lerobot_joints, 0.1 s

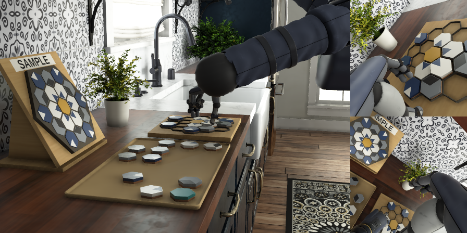R joints 127 14 -84 101 91 -96 87, 440 35 1329, 0 0 -100, 100 0 0, 96, tips 15 -12 123, 21 106 124, 4 106 125, -13 107 122, -28 104 102. L joints 67 31 -90 123 25 -71 70, 457 -10 984, 13 -8 -99, -86 48 -15, 55, tips 15 -12 125, 24 -81 125, 6 -82 125, -10 -41 64, -21 -39 58. Torso joints 778. Camera 148 1341 1283, 28 -94 -21, -96 -28 0
{"right_j1.pos": 127.0, "right_j2.pos": 14.3, "right_j3.pos": -83.5, "right_j4.pos": 101.4, "right_j5.pos": 91.4, "right_j6.pos": -96.3, "right_j7.pos": 87.2, "right_grip.pos": 100, "right_thumb_x.pos": 14.9, "right_thumb_y.pos": -12.0, "right_thumb_z.pos": 123.1, "right_index_x.pos": 21.1, "right_index_y.pos": 105.6, "right_index_z.pos": 124.2, "right_middle_x.pos": 3.9, "right_middle_y.pos": 106.3, "right_middle_z.pos": 125.3, "right_ring_x.pos": -12.5, "right_ring_y.pos": 106.7, "right_ring_z.pos": 121.6, "right_little_x.pos": -28.1, "right_little_y.pos": 104.4, "right_little_z.pos": 102.2, "left_j1.pos": 67.0, "left_j2.pos": 31.2, "left_j3.pos": -89.8, "left_j4.pos": 123.2, "left_j5.pos": 24.8, "left_j6.pos": -71.5, "left_j7.pos": 69.8, "left_grip.pos": 57, "left_thumb_x.pos": 15.1, "left_thumb_y.pos": -11.7, "left_thumb_z.pos": 124.5, "left_index_x.pos": 23.8, "left_index_y.pos": -81.5, "left_index_z.pos": 125.4, "left_middle_x.pos": 6.0, "left_middle_y.pos": -82.0, "left_middle_z.pos": 125.1, "left_ring_x.pos": -9.7, "left_ring_y.pos": -41.2, "left_ring_z.pos": 63.8, "left_little_x.pos": -21.3, "left_little_y.pos": -39.4, "left_little_z.pos": 58.0, "t1.pos": 777.6}

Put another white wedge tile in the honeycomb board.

{"right_j1.pos": 127.0, "right_j2.pos": 14.4, "right_j3.pos": -83.6, "right_j4.pos": 101.5, "right_j5.pos": 91.4, "right_j6.pos": -96.3, "right_j7.pos": 87.2, "right_grip.pos": 100, "right_thumb_x.pos": 14.9, "right_thumb_y.pos": -12.0, "right_thumb_z.pos": 123.1, "right_index_x.pos": 21.1, "right_index_y.pos": 105.6, "right_index_z.pos": 124.2, "right_middle_x.pos": 3.9, "right_middle_y.pos": 106.3, "right_middle_z.pos": 125.3, "right_ring_x.pos": -12.6, "right_ring_y.pos": 106.7, "right_ring_z.pos": 121.6, "right_little_x.pos": -28.2, "right_little_y.pos": 104.3, "right_little_z.pos": 102.2, "left_j1.pos": 67.7, "left_j2.pos": 41.5, "left_j3.pos": -89.7, "left_j4.pos": 127.1, "left_j5.pos": 28.2, "left_j6.pos": -65.7, "left_j7.pos": 65.2, "left_grip.pos": 58, "left_thumb_x.pos": 15.1, "left_thumb_y.pos": -11.7, "left_thumb_z.pos": 124.5, "left_index_x.pos": 23.8, "left_index_y.pos": -81.1, "left_index_z.pos": 125.5, "left_middle_x.pos": 5.9, "left_middle_y.pos": -82.4, "left_middle_z.pos": 125.1, "left_ring_x.pos": -9.8, "left_ring_y.pos": -41.3, "left_ring_z.pos": 64.8, "left_little_x.pos": -21.6, "left_little_y.pos": -39.5, "left_little_z.pos": 59.5, "t1.pos": 777.8}
